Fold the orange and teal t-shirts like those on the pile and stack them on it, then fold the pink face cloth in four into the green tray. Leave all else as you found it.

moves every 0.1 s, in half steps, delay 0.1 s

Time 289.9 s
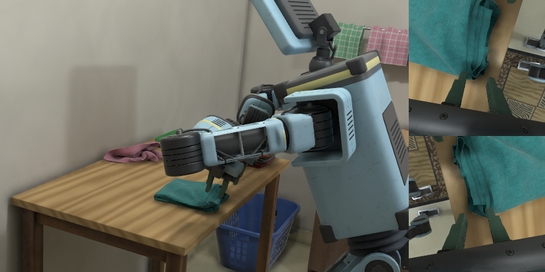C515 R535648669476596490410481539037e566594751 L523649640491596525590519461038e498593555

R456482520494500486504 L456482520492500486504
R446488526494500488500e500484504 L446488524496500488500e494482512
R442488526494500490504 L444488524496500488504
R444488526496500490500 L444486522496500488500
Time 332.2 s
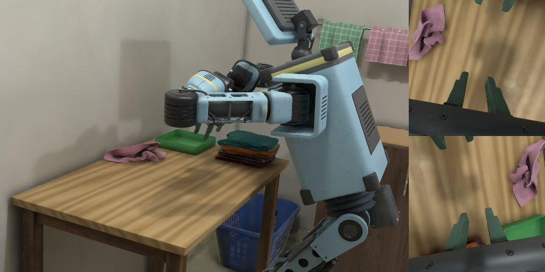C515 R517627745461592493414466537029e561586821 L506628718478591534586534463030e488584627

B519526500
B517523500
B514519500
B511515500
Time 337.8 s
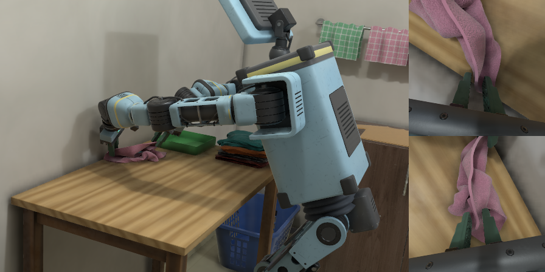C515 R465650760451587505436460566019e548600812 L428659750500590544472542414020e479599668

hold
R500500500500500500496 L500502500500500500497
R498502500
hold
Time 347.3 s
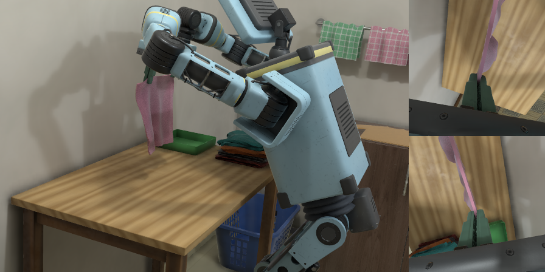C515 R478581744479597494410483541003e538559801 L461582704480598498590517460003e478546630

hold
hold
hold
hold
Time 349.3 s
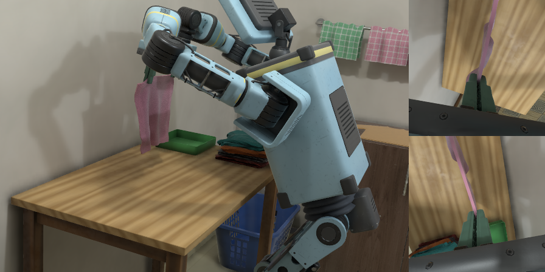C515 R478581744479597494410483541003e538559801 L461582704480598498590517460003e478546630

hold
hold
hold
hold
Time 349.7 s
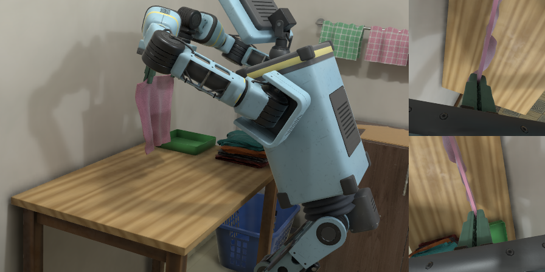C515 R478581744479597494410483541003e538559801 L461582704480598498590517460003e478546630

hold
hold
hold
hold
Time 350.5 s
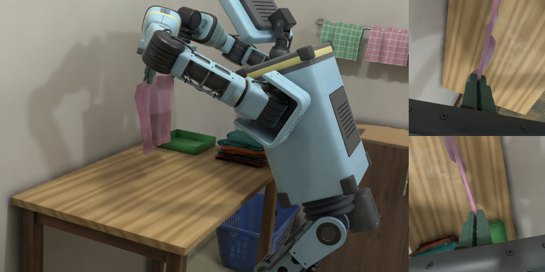C515 R478581744479597494410483541003e538559801 L461582704480598498590517460003e478546630

hold
hold
hold
hold
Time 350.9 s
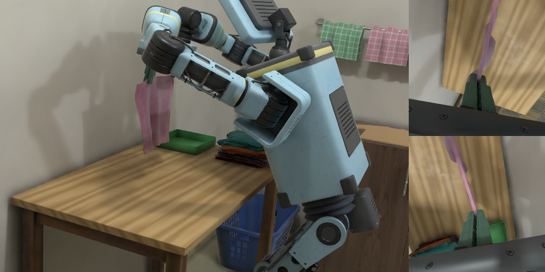C515 R478581744479597494410483541003e538559801 L461582704480598498590517460003e478546630

hold
hold
hold
hold
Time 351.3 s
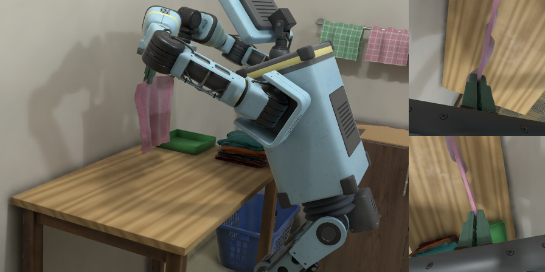C515 R478581744479597494410483541003e538559801 L461582704480598498590517460003e478546630

hold
hold
hold
R484510514 L484510512500500502500
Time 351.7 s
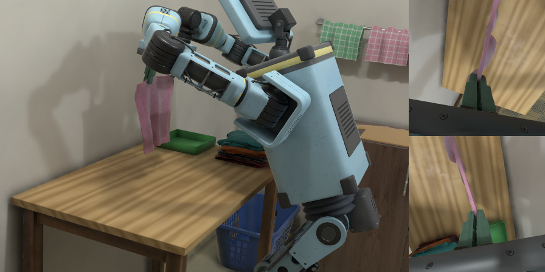C515 R478581744479597494410483541003e538559801 L461582704480598498590517460003e478546630

R466522528502498502500 L466522526500498504500
R458528536502500504500 L456528534500498504500
R458526536502500504500 L456526534502500504500
R460526534502500504500 L458524532502500504500
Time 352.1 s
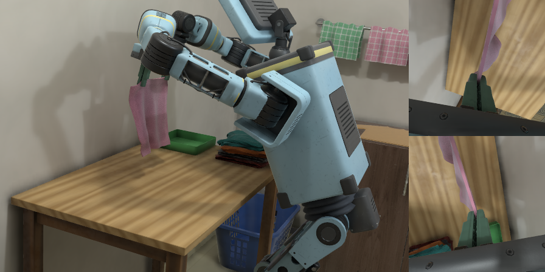C515 R470586751477597495410481540003e538563801 L453587710478598498590519460003e476549636

R460526532504500504500 L458524532502498504500
R460526534 L458526532502498504500
R460526534502498504500 L458526532502500504500
R458526534502498504500 L458528532502500504500
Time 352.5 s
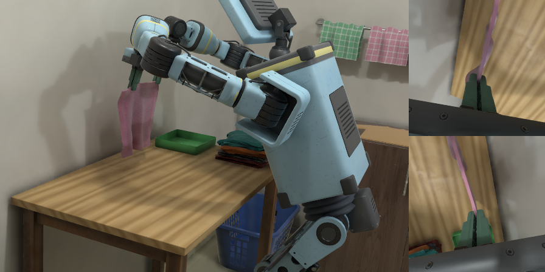C515 R461591758474597496411478539003e536566800 L444592717476597499589522461003e475552643

R462526534504500504500 L460526530502500504500
R472522524 L470522522502500506500
R482518514502500504500 L480518512
R488516510502500504500 L486514508502498504500
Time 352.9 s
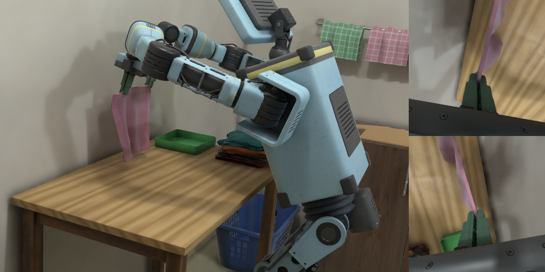C515 R455596763472596497411476539003e535568800 L438597722473596500589525461003e475555648

R490516510502500504500 L488516508
R488516510e502502502 L488516508500500504500
R490516508502500504500 L488516506500500504500
R504516500 L502516498502500504500
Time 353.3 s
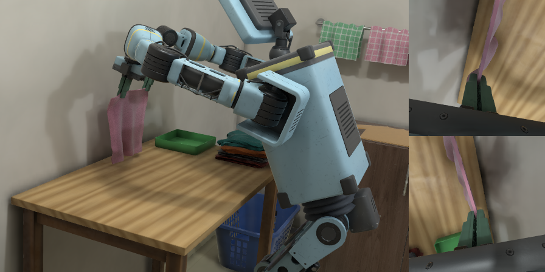C515 R453599764470595498412473539003e536570800 L436600724471596501588527461003e475557650

R518518494502500504500 L516518492502500504500
R524516490 L522518488502500504500
R524518490502500502500 L524518488502500504500
R524518490502500504500 L522518488
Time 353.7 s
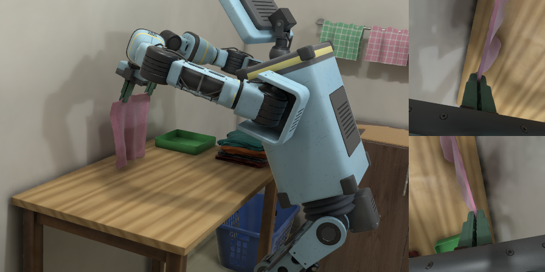C515 R457603763468595499412471538003e538572804 L440604722469595502587530461003e474558645

R524518490 L522518488502498504500e498500480
R526518490502500502500 L524518488e500496478
R526518488502500502500 L524518488502500504500
R528518488502500504500e514504516 L526518488
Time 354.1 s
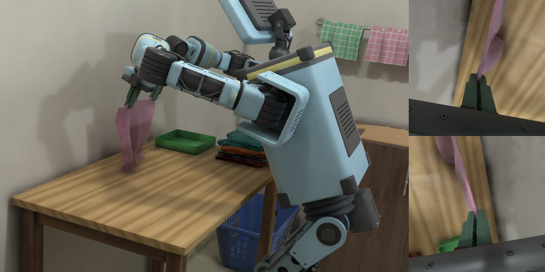C515 R462608760466594500413468538003e540575807 L445609720466594503587532462003e473558641

R530518488 L530518486502500504500
R532520486500500504500 L532520486
R532522486 L532522486500500502500
R532520486502500502500 L530520486500500504500
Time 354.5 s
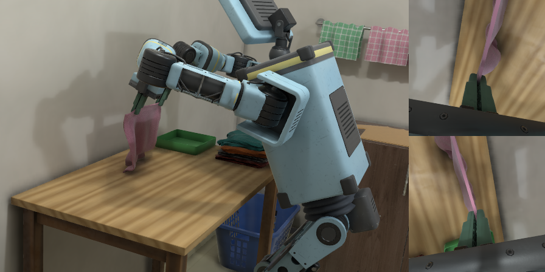C515 R469612758463593500414466538003e544577811 L452613717464593504586534462003e473559637

R532520484502500502500 L530520486502500504500
R532520484502500504500 L532520486502500504500
R532520486502500504500 L532522486
R534522486 L532522486500500502500
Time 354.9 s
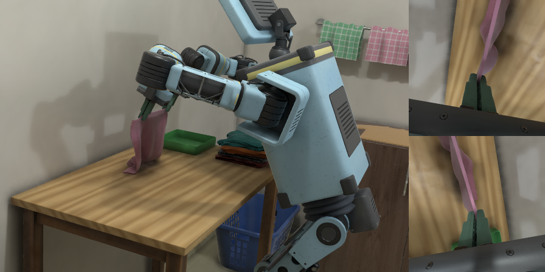C515 R476616754461592502415463537003e546580813 L459617714462592505585537463003e473561634

R536522484502500502500 L534522486502500502500
R536522482 L536522484
R536522484500500502500e508506506 L536522484500500502500
R536524484500500502500 L536524484500500504500
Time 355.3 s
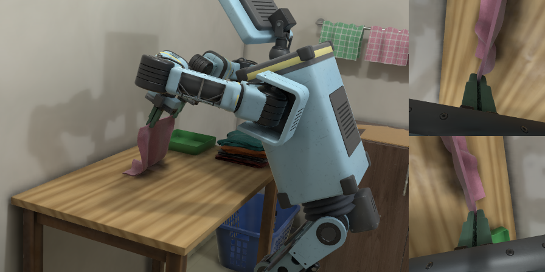C515 R484621751459591503416461537003e548582815 L466622710461592506585538463003e472562632

R534524484 L536524486
R536524484502500502500 L536524484502498502500
R534522484 L534522484
R534522484 L532522486
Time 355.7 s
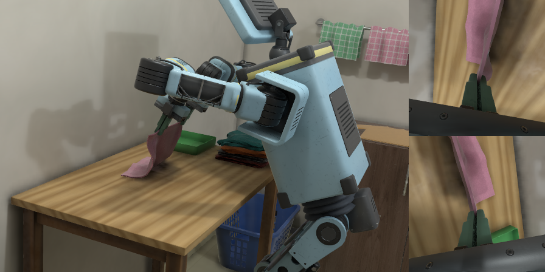C515 R491626748458591504416460537003e549585816 L474627707459591506584540464003e472565631

R530522486 L530522488
R528520488 L528522490
R528520486 L528522490
R530522486 L530520488e498504504
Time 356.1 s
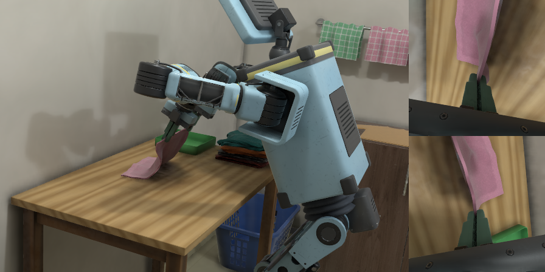C515 R498631745458591504416460537003e549588815 L481632704459591506584540464003e471567632

R530522486e500508500 L528520486500500502500e500504506
R528520486 L528520488e498510508
R528518486 L528522488e498510508
R528522488 L528522488500500498500
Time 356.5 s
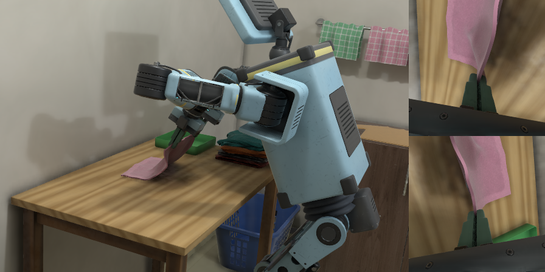C515 R504636742458591504416460537003e549590815 L487637701459591506584541464003e471569633

R524518490498500498500 L526516490
R524520490 L524518490498500498500
R524518490 L522518490498500498500
R524518490500498498500 L522520490
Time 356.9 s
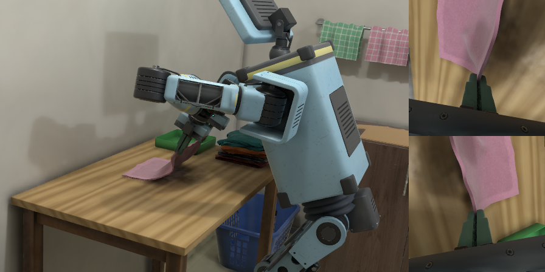C515 R509640740459591503416461537003e549593814 L492641699460592506584539463003e471571635

R522518490 L524518490500500498500
R524518488498500498500 L524518490
R522516488 L522518492500500498500
R514510494 L514510494
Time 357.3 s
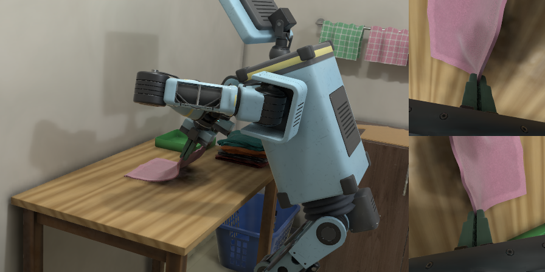C515 R514644738460592502415462537003e549596813 L497645697461592506585538463003e470575636

hold
R500500500500500498500 L500500500
hold
hold
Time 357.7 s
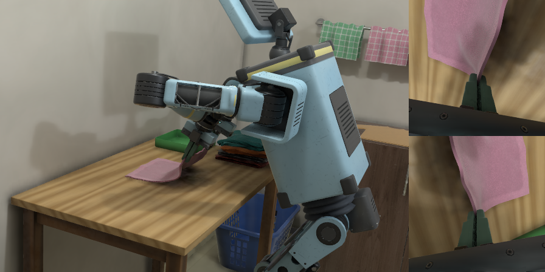C515 R515644737461592502415463537003e548597813 L498645697462592505585538463003e470575636

R490496504498500494500 L490496504496500492500
R482490508494500488500 L482492508494500486500
R478488510492500484500 L478488510494500484500
R478490510492500482500 L478488508494500482500
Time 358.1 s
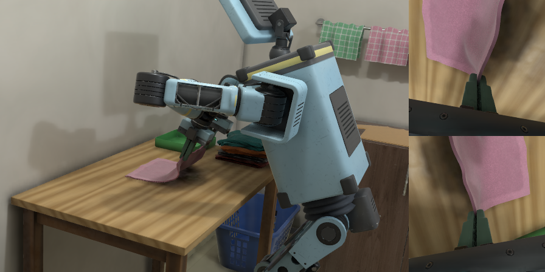C515 R512642739468595499412471538003e549595815 L495644698469595502588529462003e471574634

R478490510492500484500 L478488508492500482500
R478490510492500484500 L480490510492500482500
R476494512492500482500 L476494510492500482500
R472498514492500482500 L474496510492500482500
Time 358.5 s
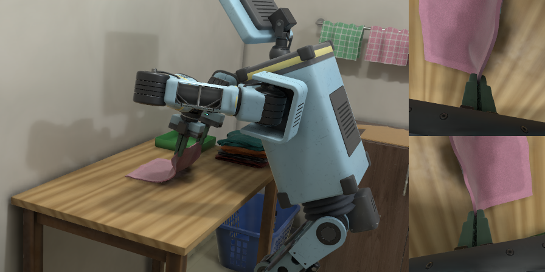C515 R507640741481598493409485540002e550593815 L490642700482598496591515461003e471573632

R470500514492500482500 L472498510492500482500
R470498514492500482500 L472498512492500482500
R472498514492500482500 L472498512492500482500e500496514
R472500514492500482500 L474498512492500482500e500498516
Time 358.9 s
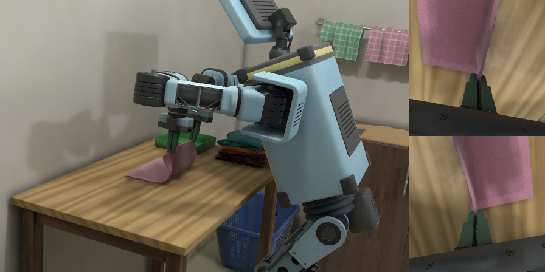C515 R501640744495599487408500540002e549593814 L484641703496599490592500460003e471573633

R472504514494500484500 L474502512494500484500
R474506512496500488500 L476508510494500486500
R476508510496500488500 L478510508494500488500
R476508512496500488500 L476506510496500490500
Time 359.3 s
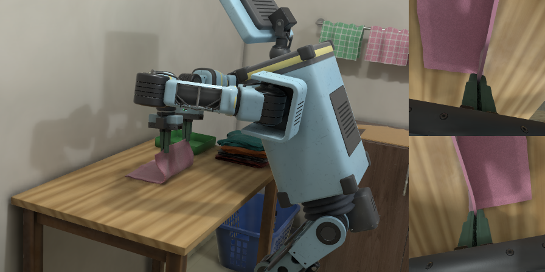C515 R495641746505598483409512540002e546594812 L478642705507599486591488461003e471575637

R476508512494500488500 L476506510496500488500
R476508512494500490500 L476508508494500488500
R474508512496500490500 L478508510494500488500
R476510512496500488500 L478508510494500488500
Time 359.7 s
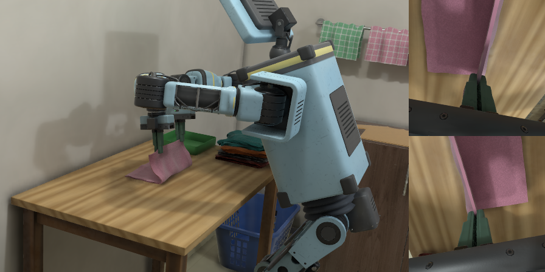C515 R489642748513597479410521539002e543595808 L473644707515597482590479461003e471577641

R478512512496500490500 L478510508496500490500
R478514510496500492500 L480514508496500492500
R480514510498500492500 L480516508496500494500
R480516510498500492500 L480516508496500494500
